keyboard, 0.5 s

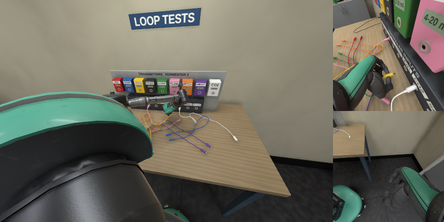R 513 382 -233, -42 89 16, 65 17 74, 12, tips 17 28 106, 18 66 108, 6 43 74, -10 40 66, -21 39 60. L 7 503 602, 20 90 39, 97 -15 -17, 1, tips 17 -35 106, 18 -57 108, 7 -45 62, -10 -43 55, -22 -42 51. Base. Head 52 37. Camera 559, -4 64 77, 100 6 0

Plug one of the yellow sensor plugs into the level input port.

L> a2 f16 w24 q1 x1 thumb 1 -1 0
